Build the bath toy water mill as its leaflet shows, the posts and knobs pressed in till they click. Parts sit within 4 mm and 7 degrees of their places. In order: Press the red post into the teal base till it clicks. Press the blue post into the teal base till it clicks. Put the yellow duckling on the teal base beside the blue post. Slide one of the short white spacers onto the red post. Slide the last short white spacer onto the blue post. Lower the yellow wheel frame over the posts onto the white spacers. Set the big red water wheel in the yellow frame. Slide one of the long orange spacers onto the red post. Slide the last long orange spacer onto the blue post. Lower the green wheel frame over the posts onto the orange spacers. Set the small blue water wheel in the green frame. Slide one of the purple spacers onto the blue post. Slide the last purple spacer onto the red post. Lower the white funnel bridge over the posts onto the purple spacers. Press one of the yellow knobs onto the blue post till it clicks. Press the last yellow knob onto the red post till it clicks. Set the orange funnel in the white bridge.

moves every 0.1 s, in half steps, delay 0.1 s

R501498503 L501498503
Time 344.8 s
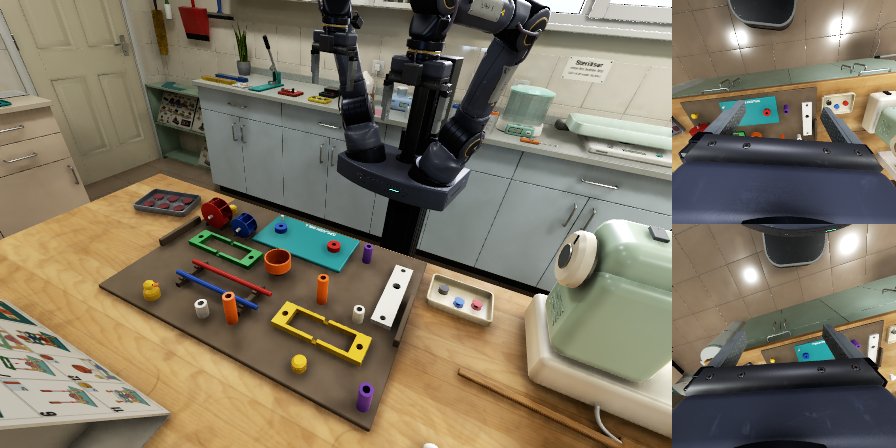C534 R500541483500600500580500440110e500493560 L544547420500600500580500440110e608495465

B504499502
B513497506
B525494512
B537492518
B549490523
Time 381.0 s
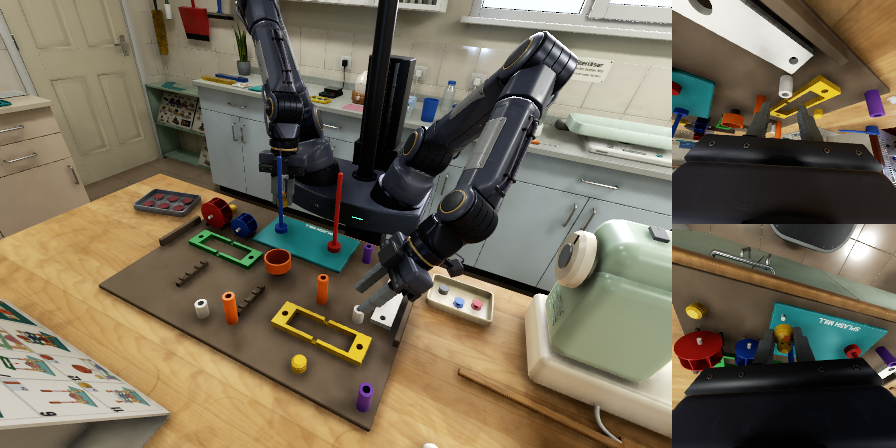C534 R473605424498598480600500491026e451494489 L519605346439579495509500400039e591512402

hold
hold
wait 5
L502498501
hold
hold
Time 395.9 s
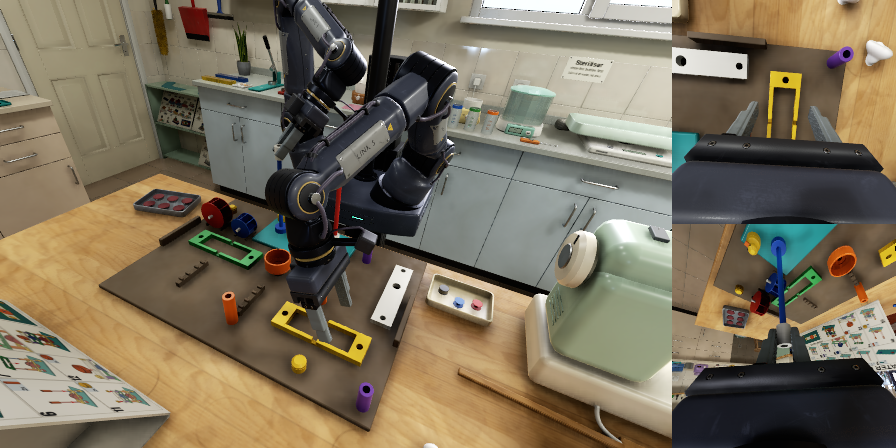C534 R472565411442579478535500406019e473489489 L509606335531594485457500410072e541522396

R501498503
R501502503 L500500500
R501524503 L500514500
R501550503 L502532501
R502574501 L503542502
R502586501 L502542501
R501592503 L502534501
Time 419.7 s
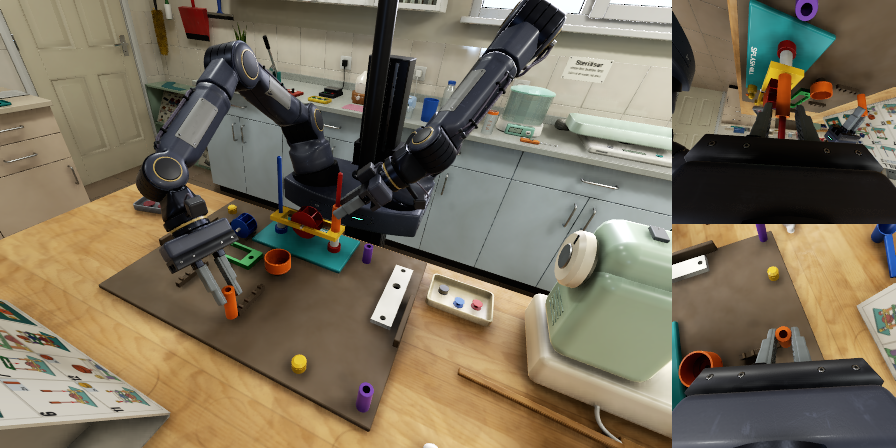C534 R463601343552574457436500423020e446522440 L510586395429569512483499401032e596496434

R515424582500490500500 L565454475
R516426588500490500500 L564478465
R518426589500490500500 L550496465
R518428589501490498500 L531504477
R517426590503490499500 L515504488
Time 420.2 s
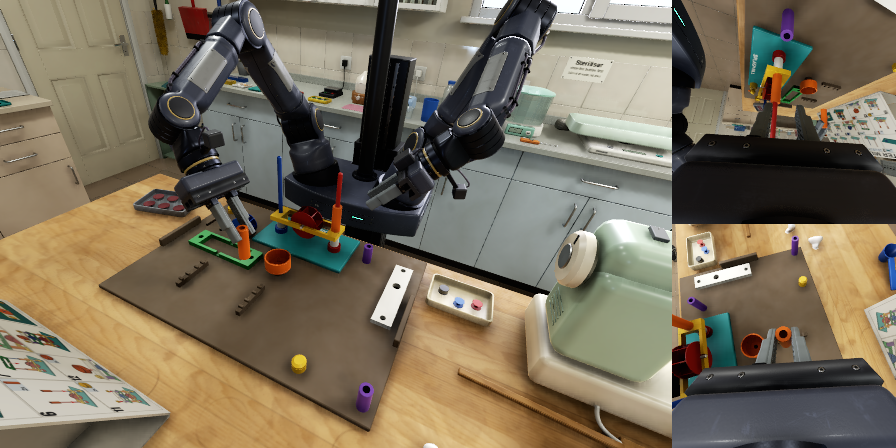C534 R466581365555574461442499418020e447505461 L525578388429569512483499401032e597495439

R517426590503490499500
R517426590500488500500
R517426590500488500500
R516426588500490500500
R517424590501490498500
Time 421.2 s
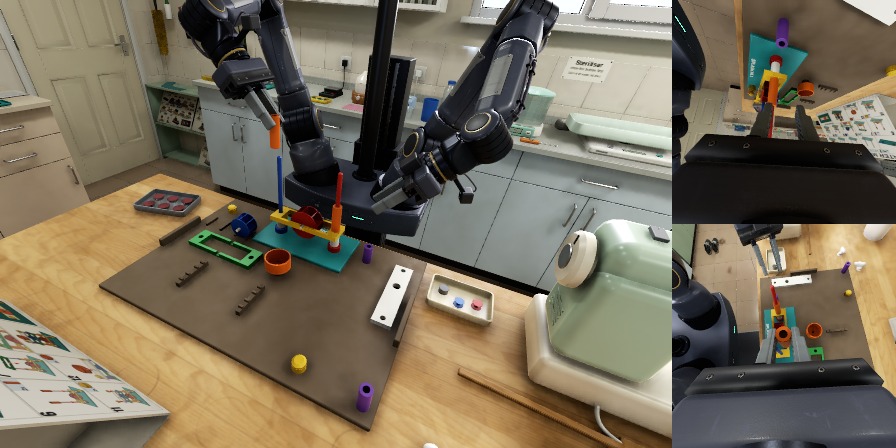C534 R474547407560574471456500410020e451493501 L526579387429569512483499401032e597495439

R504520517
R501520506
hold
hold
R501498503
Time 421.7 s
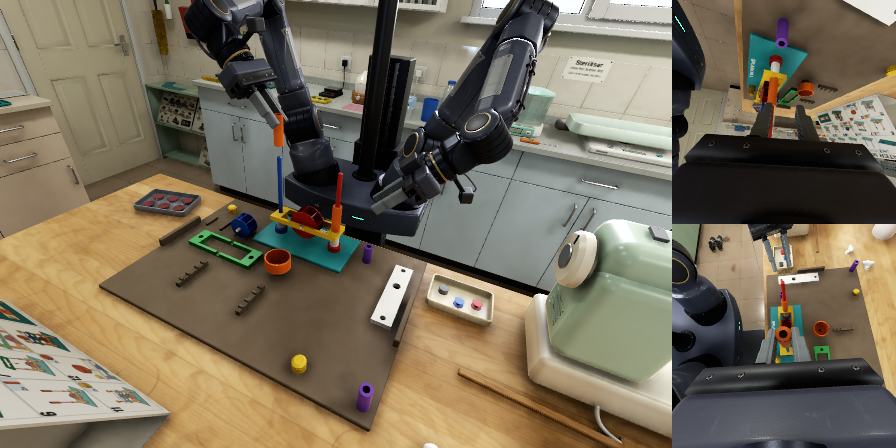C534 R475549411561574472458500409020e452493504 L526579387429569512483499401032e597495439

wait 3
R501512503
R502526504
R500530504
R500524504
R501520503
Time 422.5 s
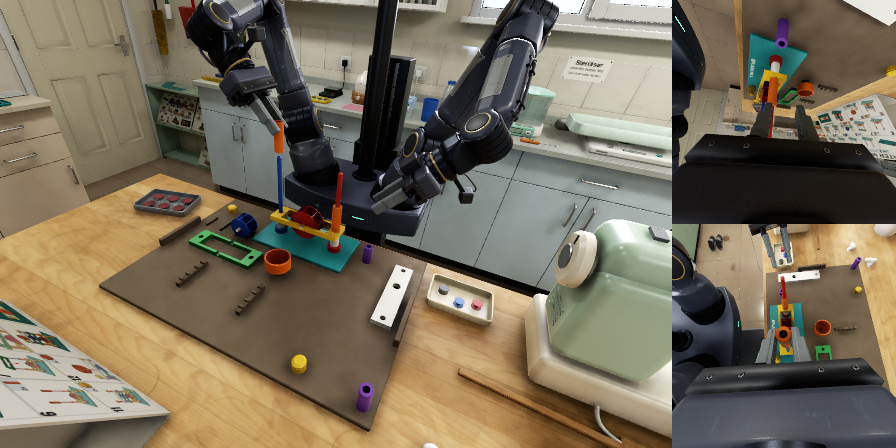C534 R475553412561574472458500409020e451493504 L526579387429569512483499401032e597495439

R501516503
R501508503
hold
hold
R501524503
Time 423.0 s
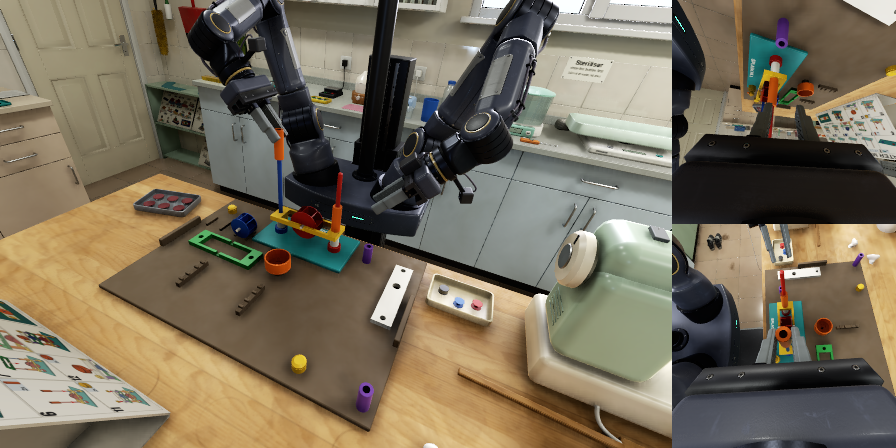C534 R475556412561574472458500409020e451493503 L526579387429569512483499401032e597495439

R501552503
R501576503
R501586503
R501588503
R501590503
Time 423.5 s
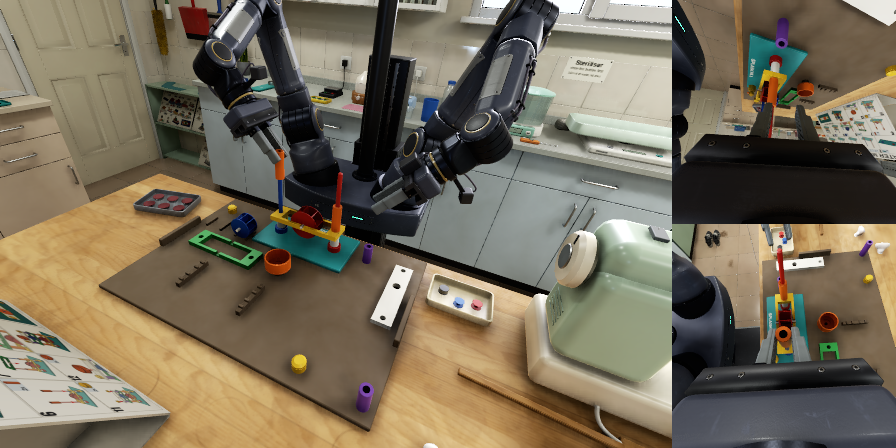C534 R475570412561574472458500409020e450494498 L526579387429570512483499401032e597495439

R500580504
R500564504
R501544503
R501528503500500500513
R500512504
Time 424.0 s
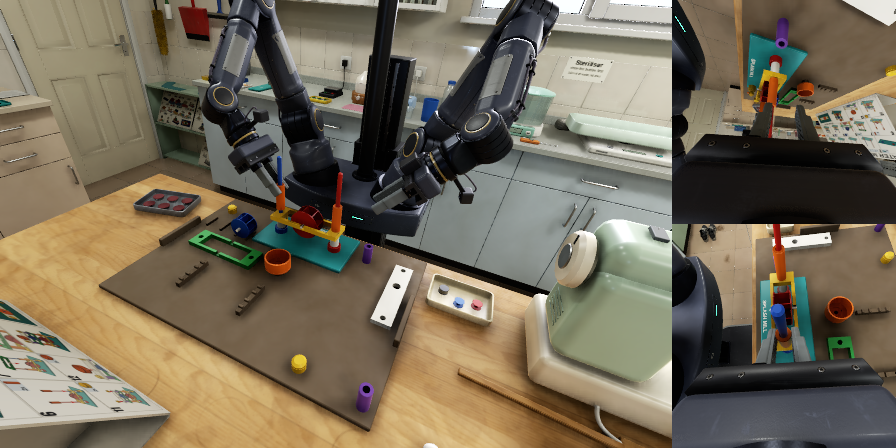C534 R475589411561574472458500409020e447496488 L526579387429569512483499401032e597495439

hold
hold
hold
hold
hold
hold
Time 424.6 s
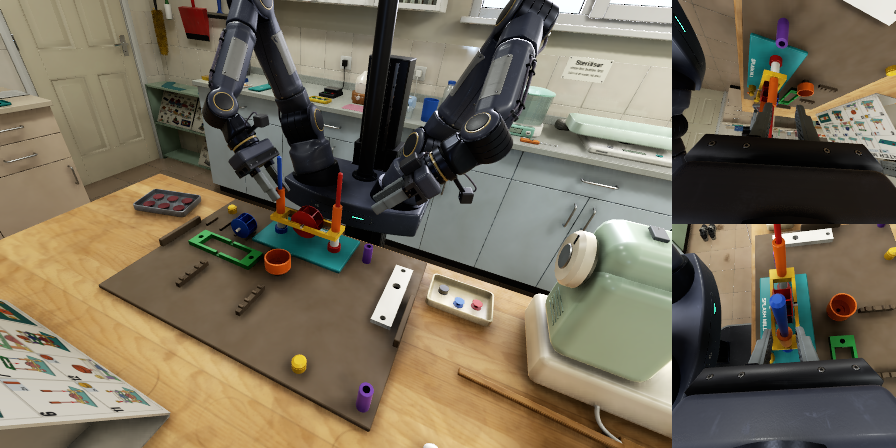C534 R475591412561574472458500409033e447496487 L526579387429569512483499401032e597495439

R503498499
hold
hold
hold
R485478509
R469458516
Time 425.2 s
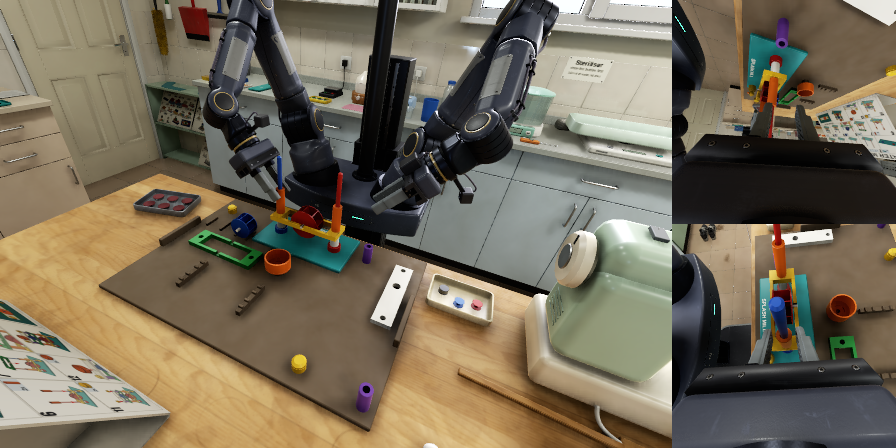C534 R475591412561574472458501409033e447496487 L526579387429569512483499401032e597495439

R454442521501500503500
R451442519501500503539
R452468501503500507500
R462504479507500511500
R466540453510500518500
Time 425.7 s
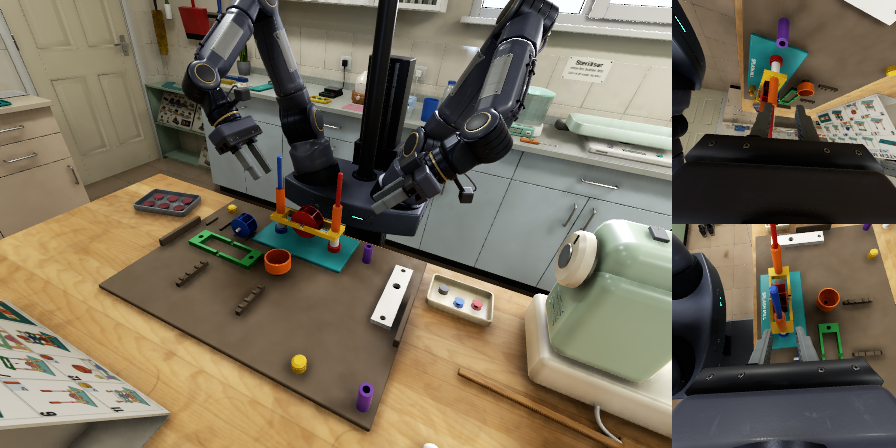C534 R463580414558576473458500409036e448495495 L526579387429569512483499401032e597495439

R466564437511502523500
R468576431510502525500
R469578429512502526500 L501498503
R470570434510502525500
R474560444508502521500
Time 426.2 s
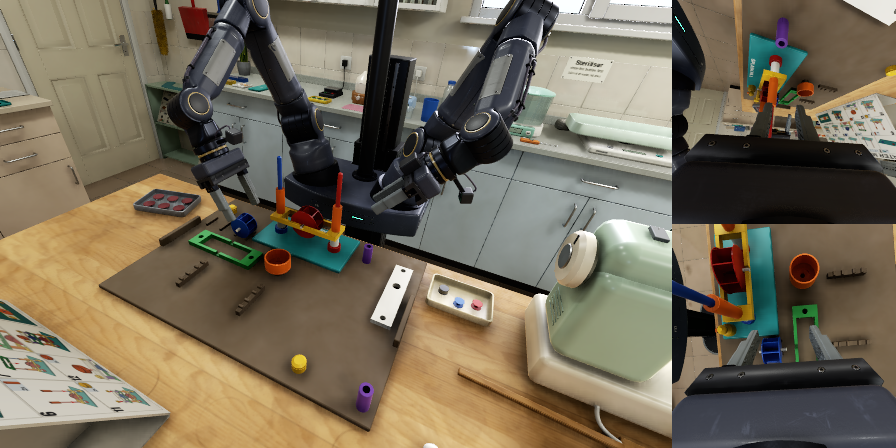C534 R455597397541589481457501410072e446500473 L526579387429570512483499401032e597495439

R479544459506500518500
R487528475503500511500
R493512489501500506500
hold
hold
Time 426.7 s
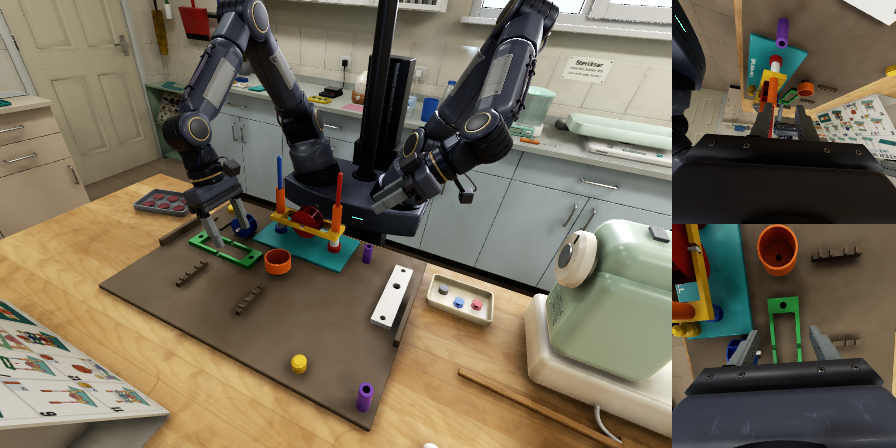C534 R450606388531594485457500410072e449505459 L526579387429569512483499401032e597495439

hold
hold
R501516503
R499532502
R499544502
R500542500
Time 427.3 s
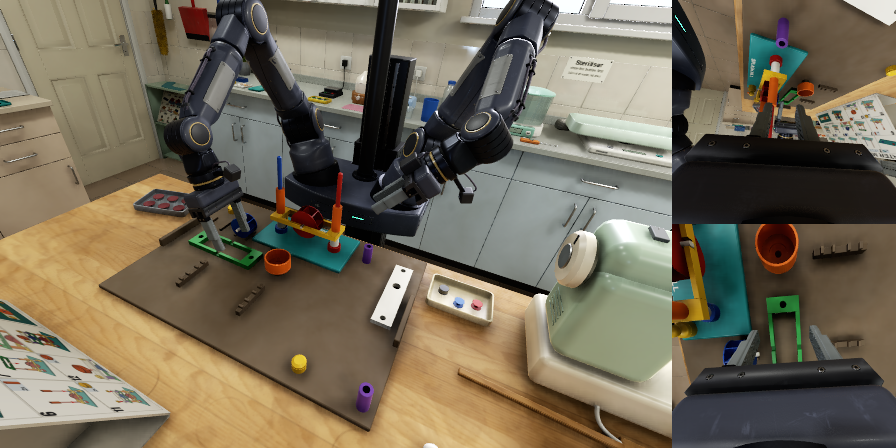C534 R450609388531594485457500410072e448507458 L526579387429569512483499401032e597495439

R501534503
R501524503
hold
hold
R499498502
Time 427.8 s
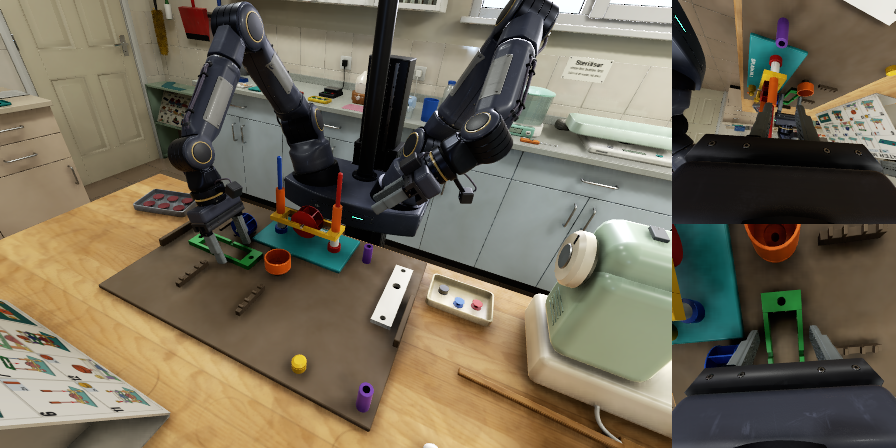C534 R450617388531594485456500410072e446510454 L526579387429569512483499401032e597495439

R499500502500502500460
R499500502500502500460
R501498503500500500460
R501498503500500500460
R502498501499500502460
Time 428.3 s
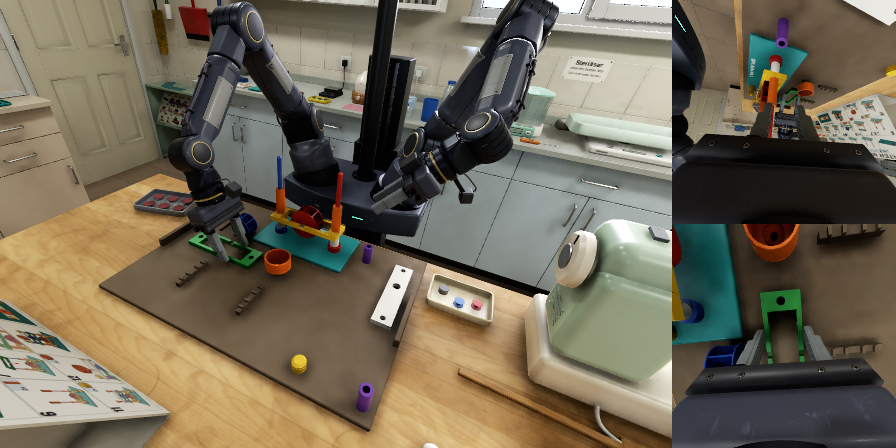C534 R450617388531594485456500410053e446510454 L526579387429569512483499401032e597495439

R502498501499500502490
R501498503500500500490
R499500502500500500490
hold
hold
R499498502500500500500
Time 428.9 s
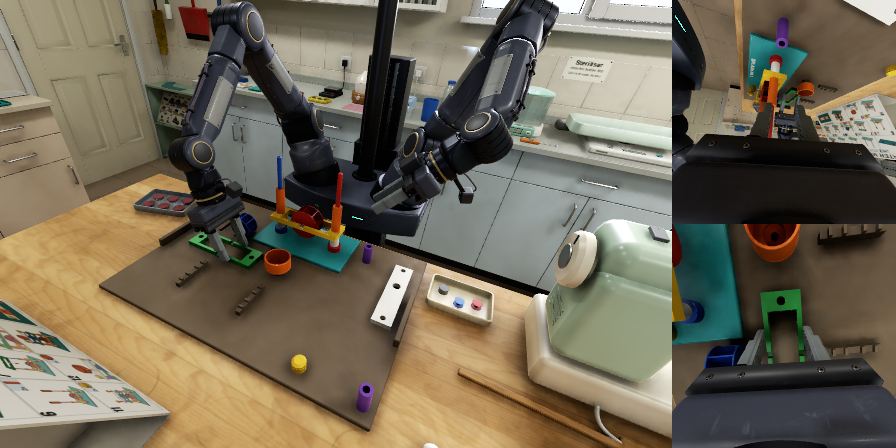C534 R450617388531594485456500410053e447510454 L526579387429569512483499401032e597495439

hold
hold
hold
R503472502
R508442503
R522416506
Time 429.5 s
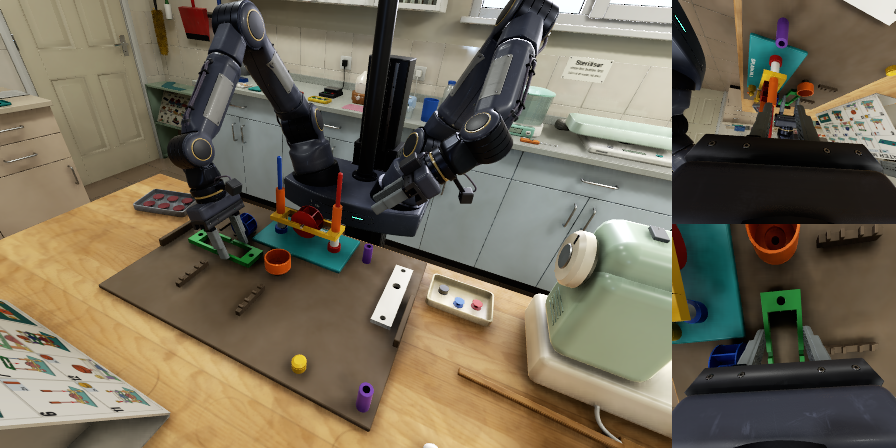C534 R451614388531594485456500410053e447509455 L526579387429570512483500401032e597495439

R536406510
R545398514
R547396515
R548396513
R548398513
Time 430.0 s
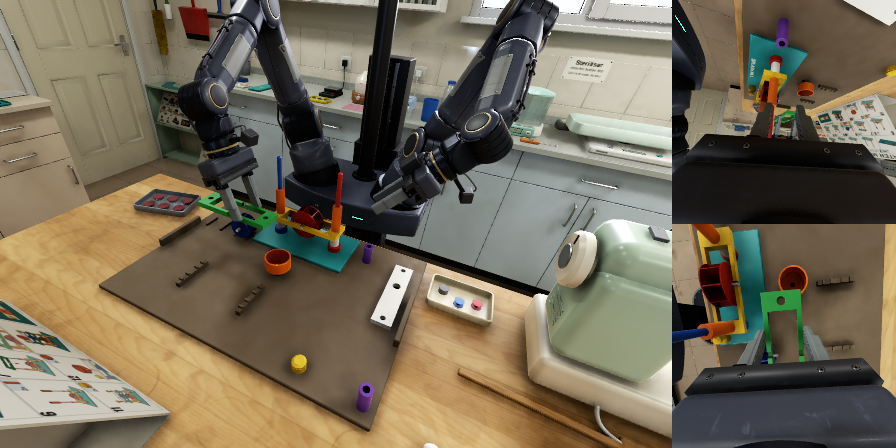C534 R461589391531594485456500410053e454499468 L526579387429569512483500401032e597495439

R548400513
R552402515
R564408518
R574424520500498500500
R588444524
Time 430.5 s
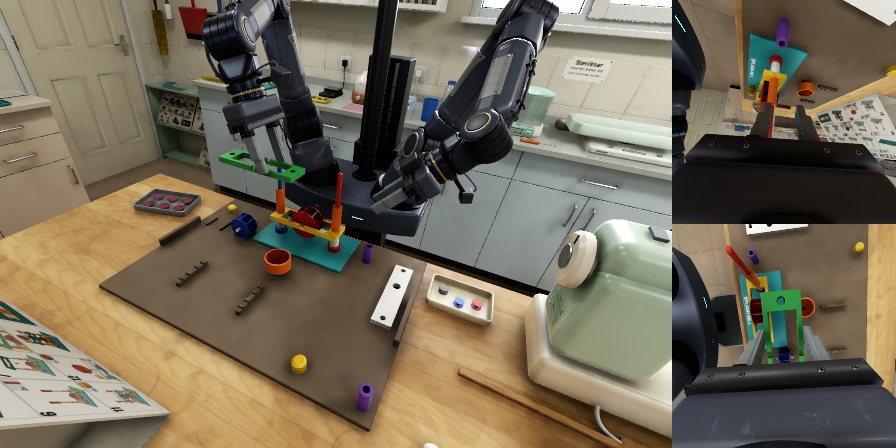C534 R475564395531594485456500410053e459493480 L526579387429569512483499401032e597495439

R596462527
R588482524
R568500519
R541518514
R516526508
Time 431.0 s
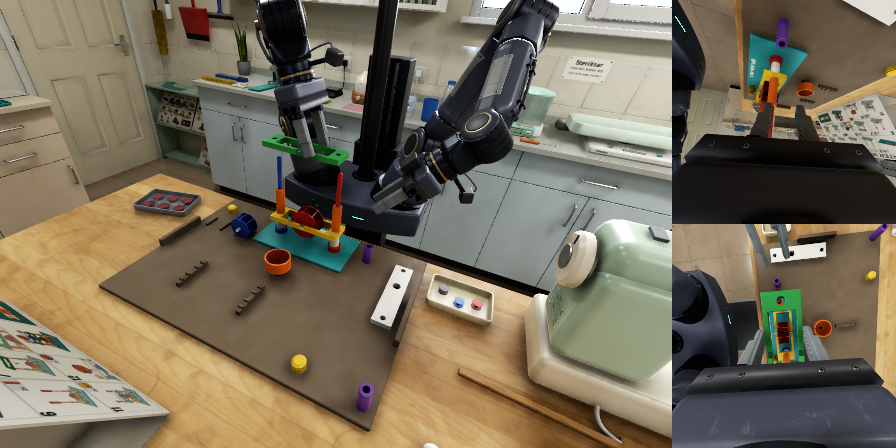C534 R496558400530594485457500410053e463491485 L526579387429569512483499401032e597495439

R502520504
R501506503
hold
hold
hold
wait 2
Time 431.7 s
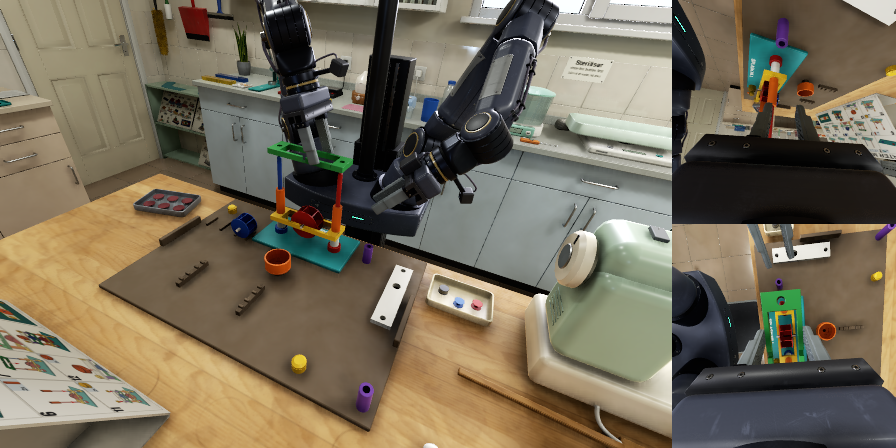C534 R497561401531594485457500410053e463491485 L526579387429569512483499401032e597495439

hold
hold
R498500503
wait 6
R501506503500498500500
R500514504
R498516503
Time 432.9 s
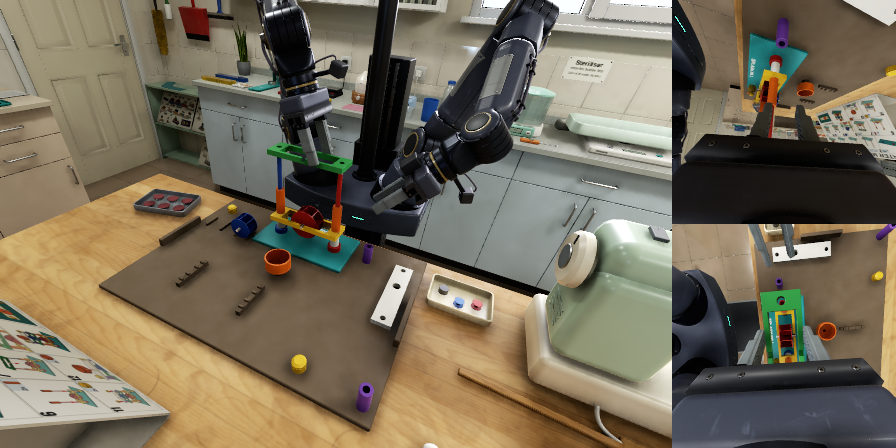C534 R497563401531594485457500409053e463491485 L526579387429569512483499401032e597495439

R498512503
R499510502
R501510503
R501506503
hold
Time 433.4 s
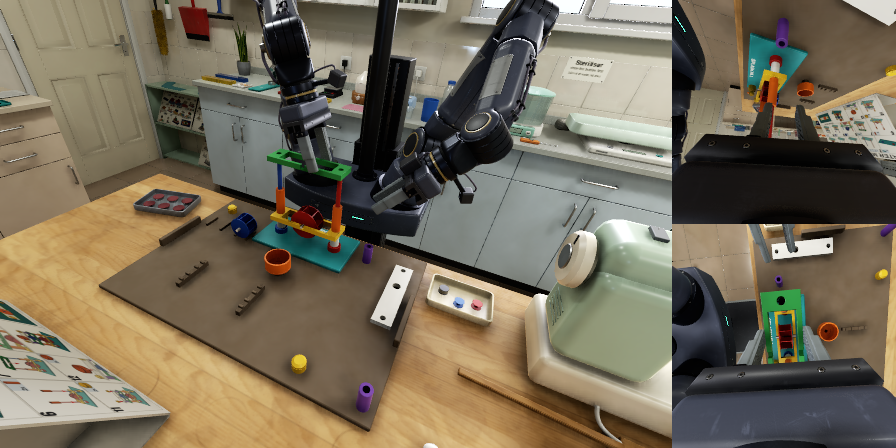C534 R497566401531594485457500410053e463492484 L526579387429569512483499401032e597495439

hold
R501518503
R501540503
R499558502
R499564502
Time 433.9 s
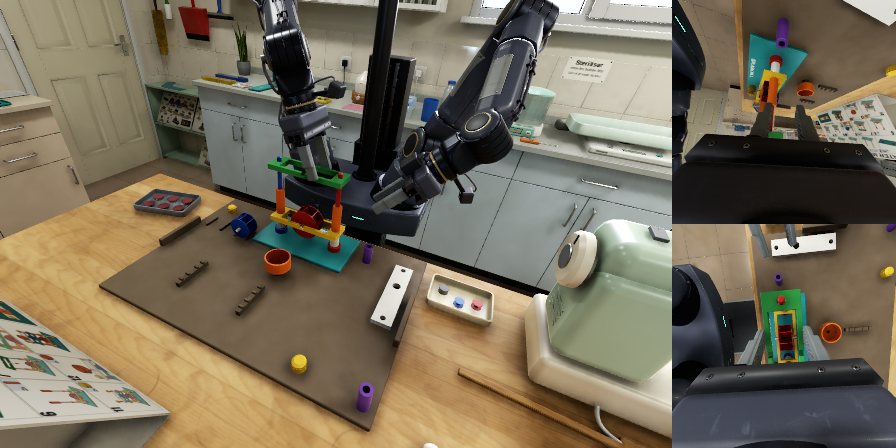C534 R497572401531594486458500409053e463492483 L526579387429569512483499401032e597495439

R500556504
R500544504
R499526502
R499518502500500500513
hold
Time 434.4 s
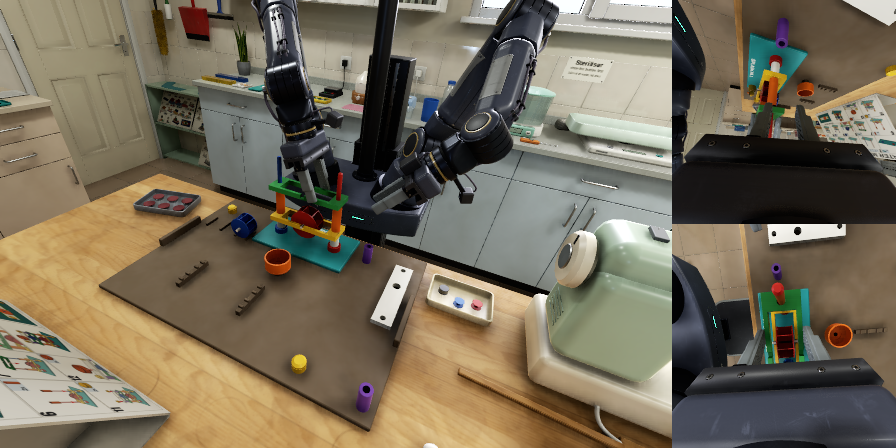C534 R497584401531594485457500410053e464493478 L526579387429569512483499401032e597495439

R501502503
hold
hold
hold
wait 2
R485480509
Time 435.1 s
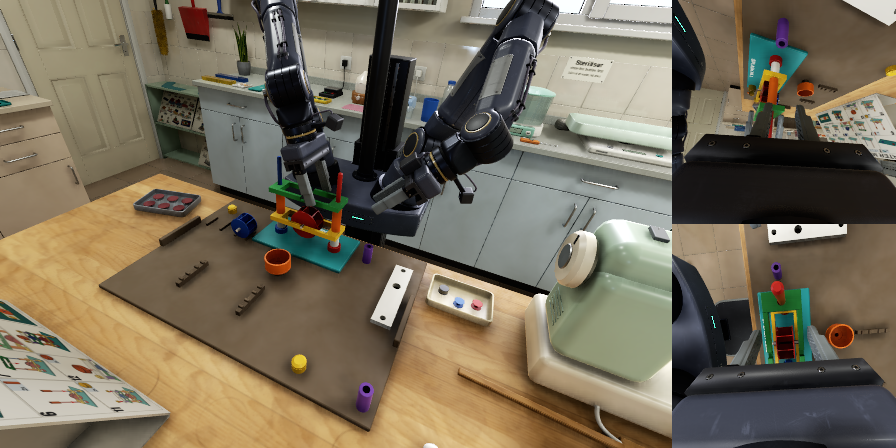C534 R497585401531594486457500410066e464493477 L526579387429569512483499401032e597495439

R469458516
R452436524
R443426528500500500486
R434420523501500503500
R429422515503498507500
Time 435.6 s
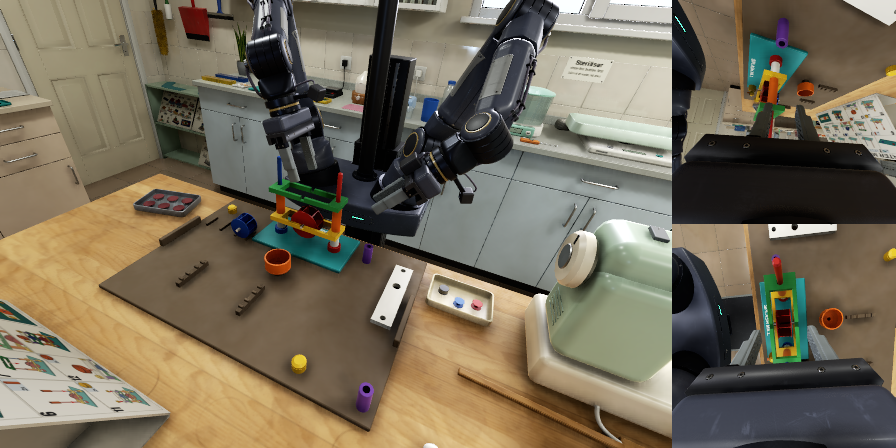C534 R486571405531594485457500410066e460492487 L526579387429569512483499401032e597495439

R426436509505498508500
R426454506505500510500
R431494504505500510500
R434532504504500509500
R443566505505500508500
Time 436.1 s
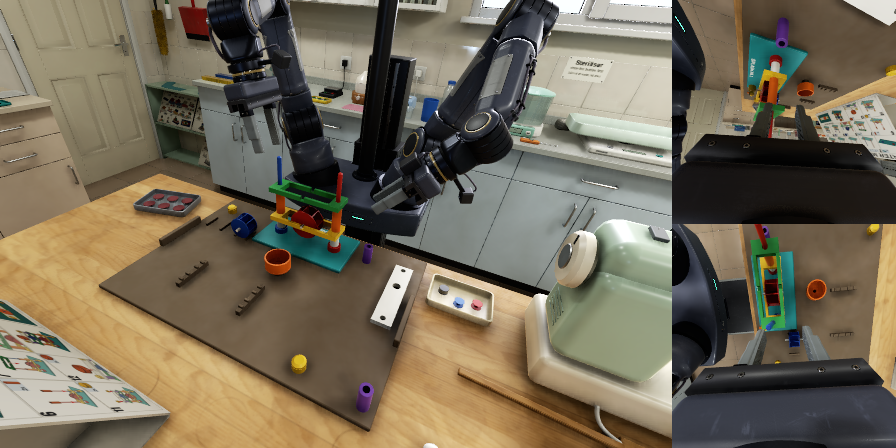C534 R468561407524597489458500409052e457492491 L526579387429569512483499401032e597495439

R447586505503500507500
R453598504503500507500
R460598504501500506500
R475594503501500506500
R485588505
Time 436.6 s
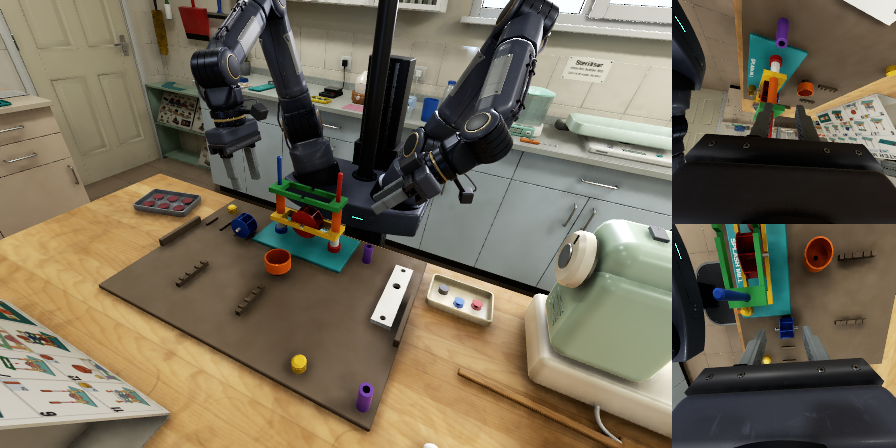C534 R455585407519598492458500409052e456494483 L526579387429569512483499401032e597495439

R493568503
R496544502
R501520503
R501506503
hold
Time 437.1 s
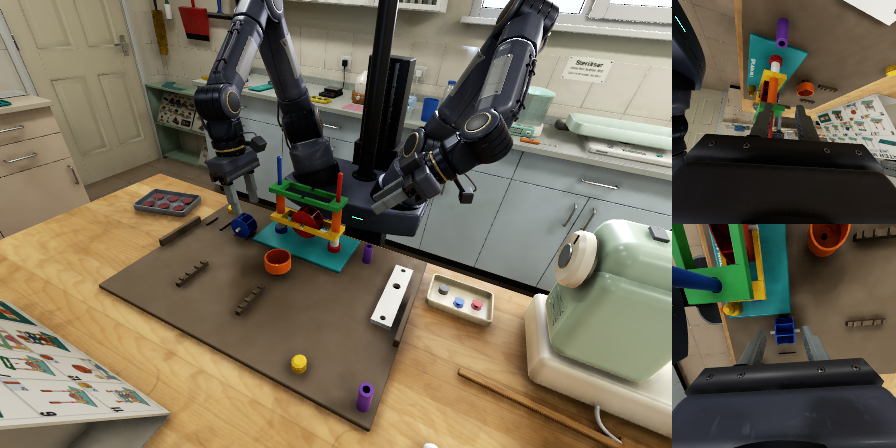C534 R454598407518598492458500409052e455496476 L526579387429569512483499401032e597495439

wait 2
R502514501
R502532501
R502542501
R499542502
R499534502
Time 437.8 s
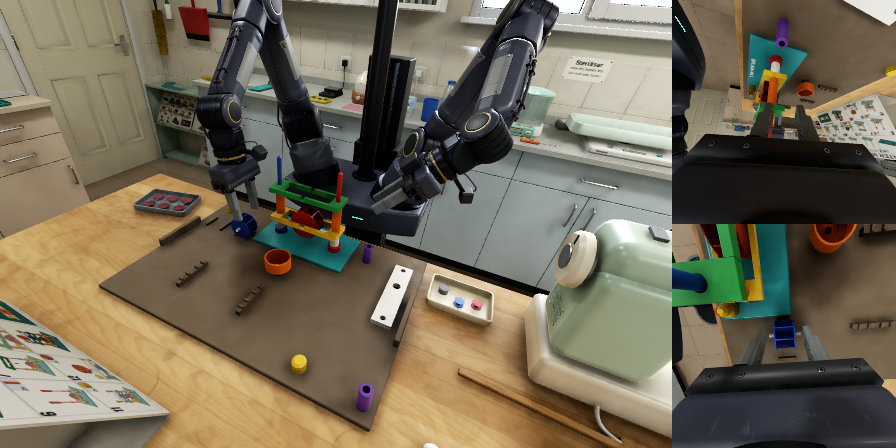C534 R454604407517598492458500409052e454497472 L526579387429569512483499401032e597495439

R501524503
R501510503
hold
hold
R500498500500500500460
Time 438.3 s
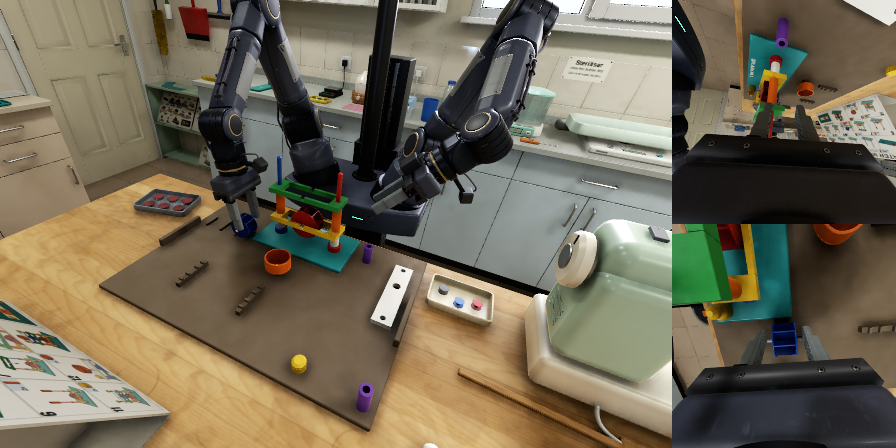C534 R454609407517598492458500409052e454498469 L526579387429569512483499401032e597495439

R500500500500500500460
R501500503500500500460
hold
hold
R500498500500500500462
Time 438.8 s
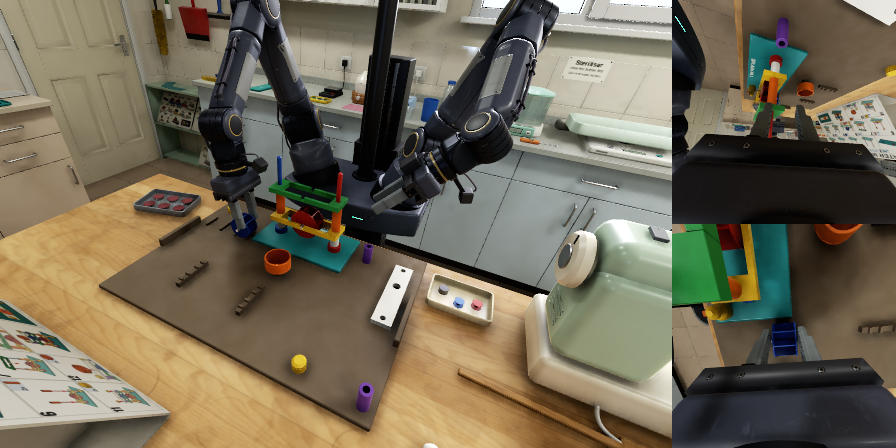C534 R454609407518598492458500409033e454498469 L526579387429569512483499401032e597495439

hold
hold
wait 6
R501472503 L500510504499508494506
R503444499 L500524507497516486500
R508418486 L499534509494522480500
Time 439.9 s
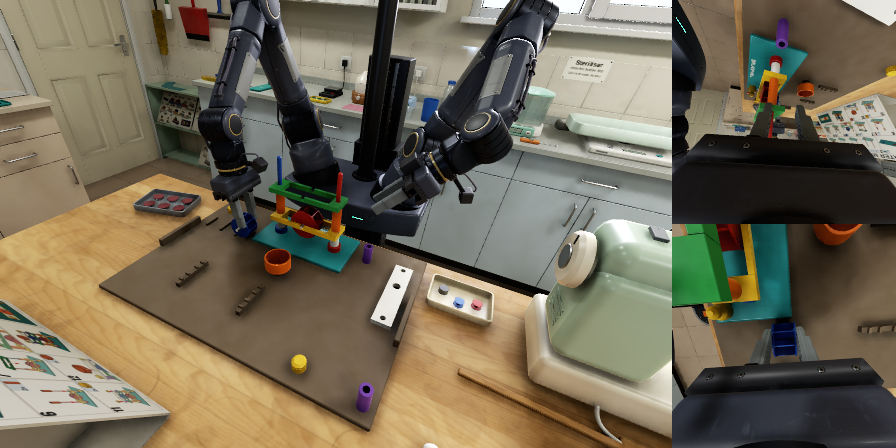C534 R454607407518598492458500409033e454498470 L526580387430570513482499402032e597495438

R516408475 L500538507491526476500
R526406455 L502544508491530473500
R536416442 L502544508490530475500
R550426442 L500542507489528477500
R563428452 L502544508487528475500
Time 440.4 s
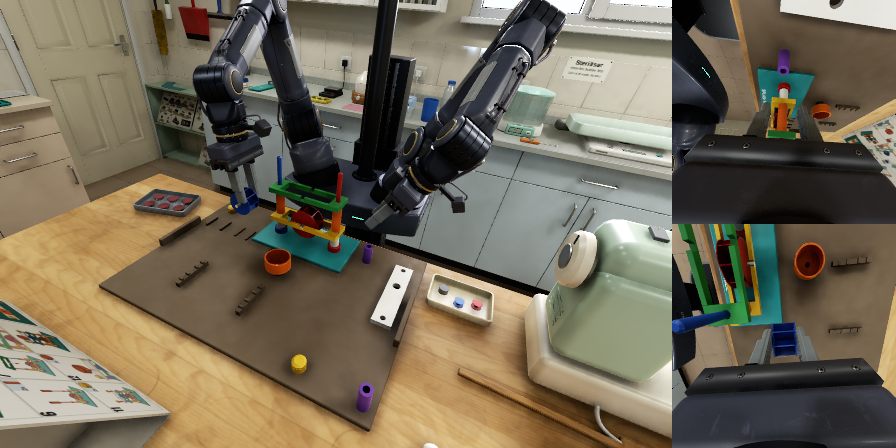C534 R460583396517598492458500409033e459495472 L526591389453585522456499410038e594498426

R578440480 L503542507486528477500
R591454509 L501538506485526479500
R598466535 L500528504487520483500
R593478548 L500518504492514490500
R579490547 L501508503496508495500
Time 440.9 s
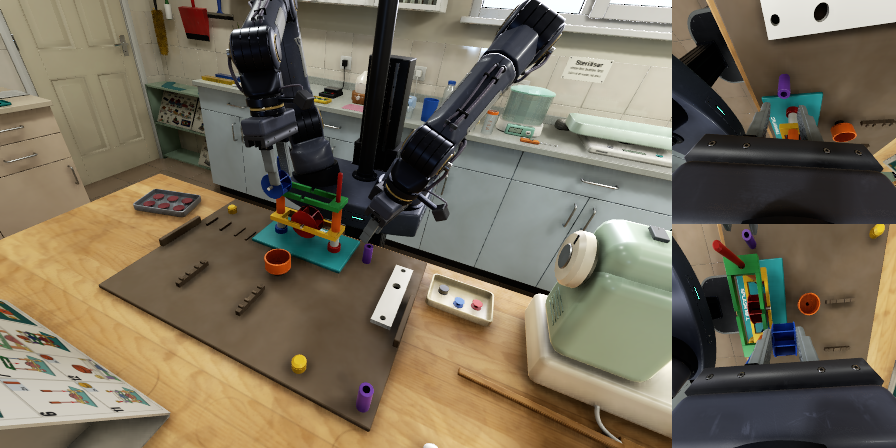C534 R480571395517598492458500409033e465493475 L526601389473594521438500421038e590500420

R561504535
R534520521
R514528511
R504520505
hold
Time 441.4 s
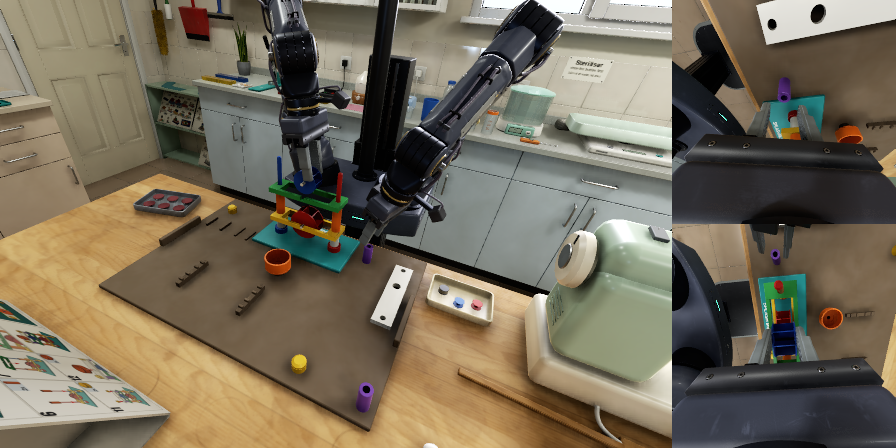C534 R493574403517598492458500409033e467492480 L526602389476595520436500423038e589500419

hold
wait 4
R499510502500502500500
R499520502
R499524502
R501518503
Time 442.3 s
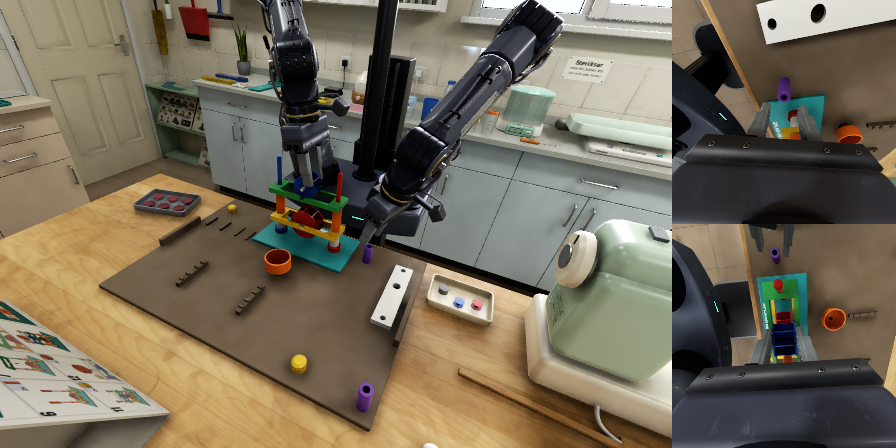C534 R493577402517598492457500410033e467492479 L526602390476595520436500423038e589500419

R501514503
R499510502
R499506502
hold
hold
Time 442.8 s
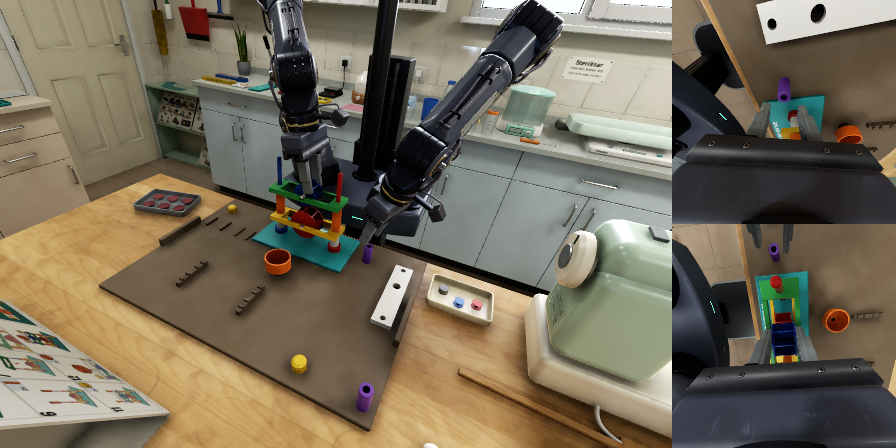C534 R493580402517598492457500410033e468492478 L526602390476595520436500423038e589500419

hold
R501502503 L501516503
R501506503 L500534504
L500544504
L501542503
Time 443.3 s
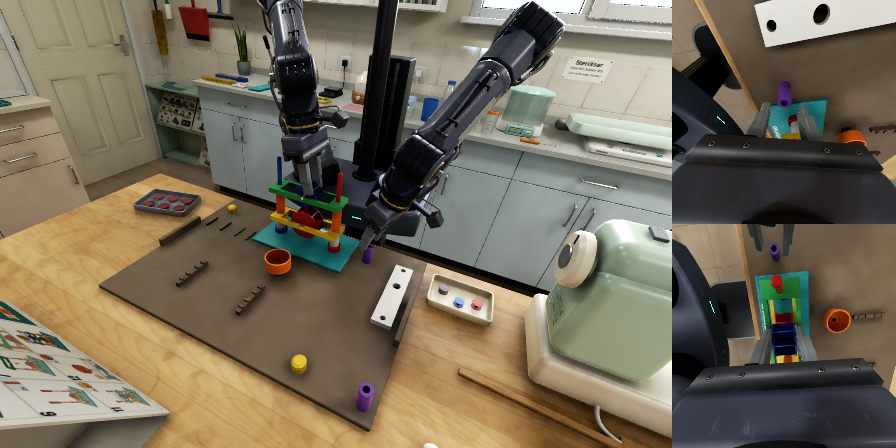C534 R493581402517598492457500410033e468492477 L526608390476595520436500423038e588502415

L502534501
L501522503
L499510502
hold
hold
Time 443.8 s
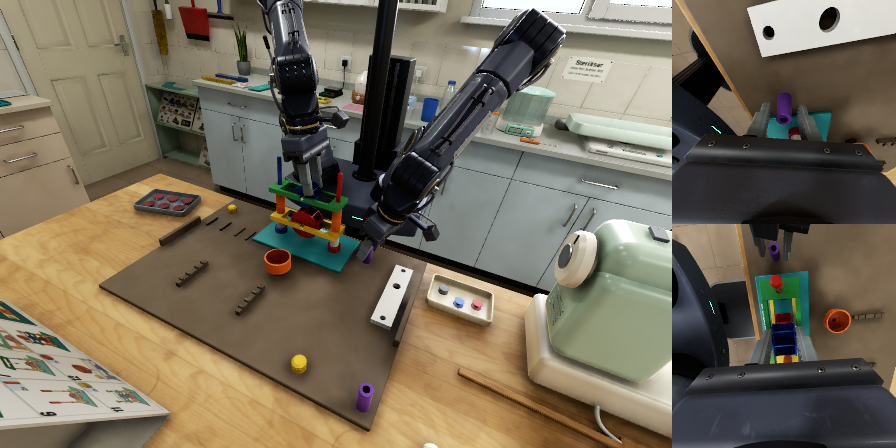C534 R493581402517598492457500410033e468492477 L526613390476595520436500423038e587504412

R499498502500500500513 L501500503498500499461
hold
hold
hold
hold
hold
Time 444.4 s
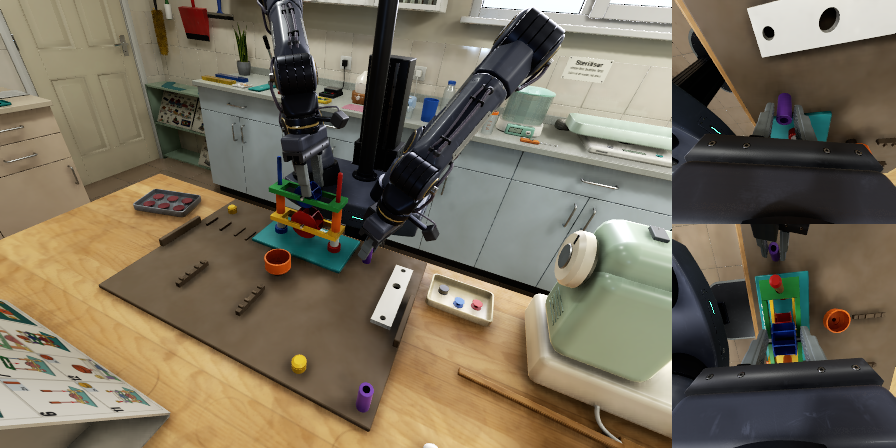C534 R493581402517598492457500410046e468492477 L526613390476595519436500423020e587504412

hold
hold
hold
hold
hold
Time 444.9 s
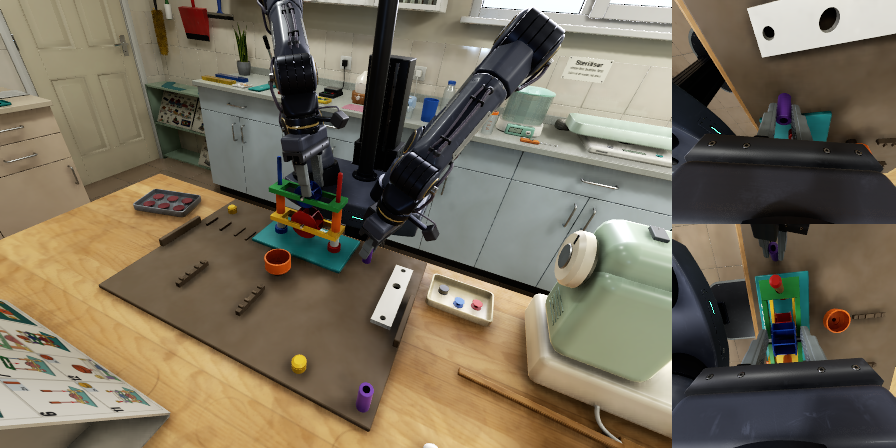C534 R493581402517598492457500410046e468492477 L526613390476595519436500423019e587504412

R499472502
R496444502500498500500
R487424506499490502500
R478424510501480503500
R466442509501470506500
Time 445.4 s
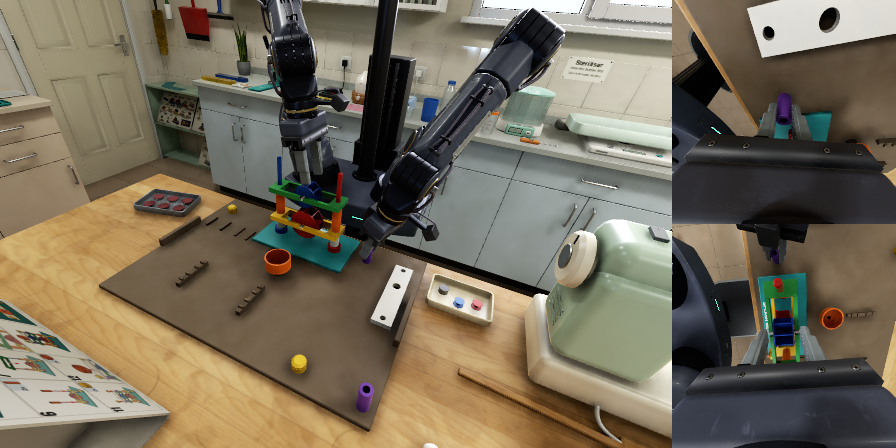C534 R492570403517598493461500408046e466492482 L526613390476595519436500423019e587504412

R459464510503464507500 L500498500
R454478509503462507500
R454480509502462508500 L499494502
R456480510500462507500 L501470503
R456480510500462507500 L501440503
